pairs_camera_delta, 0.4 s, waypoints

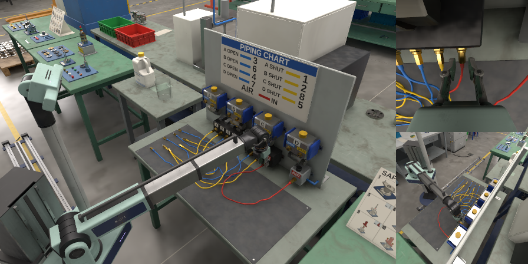R 343 159 1500, 25 65 72, 65 44 -62, 28. Base. Camera 1125, -4 -79 -61

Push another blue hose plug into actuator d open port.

position x=-67 y=-39 z=-31 rotation rx=-0.4 ry=-7.5 rz=-5.8 | base forward=+0 left=+0 turn_left=+0.0
